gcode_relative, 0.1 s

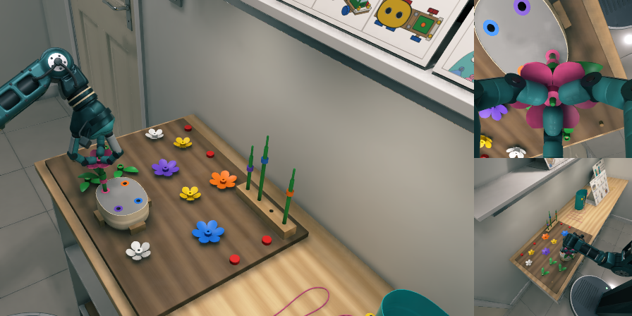R 372 -7 966, 3 -1 -100, -51 86 -2, 12, tips 0 -14 136, 13 7 136, -12 7 136. Base. Camera 119 -850 1634, 49 62 -61, 82 -58 7

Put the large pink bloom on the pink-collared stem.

G91 G1 X0.6 Y0.2 Z-1.8 A0.0 B0.0 C0.0 S0.0
